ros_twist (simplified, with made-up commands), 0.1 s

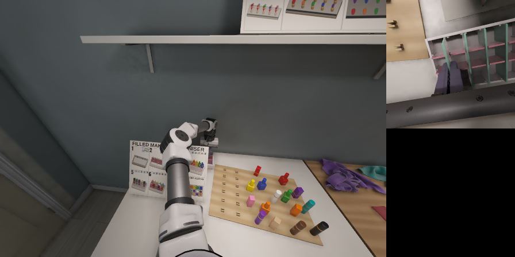R 869 -28 80, -16 0 -99, 2 100 0, 2. Base. Camera 258 9 712, 82 8 -57, 10 -99 0

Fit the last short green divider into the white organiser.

twist: {linear: {x: 0.004, y: 0.005, z: 0.000}, angular: {x: 0.00, y: 0.00, z: -0.04}}
gripper: {position: 0.000}
cmd_vel: {linear: {x: 0.000, y: 0.000}, angular: {z: 0.00}}
